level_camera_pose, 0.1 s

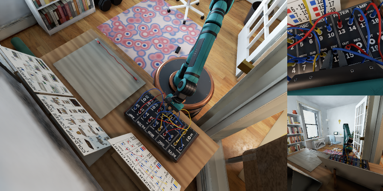R 198 1027 387, -43 81 -40, -68 0 73, 18. Base. Camera 1113, 5 89 44, 100 -6 0
R549757347457581460432500573018 B500500500

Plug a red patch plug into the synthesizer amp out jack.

R551752349457581460432500574018
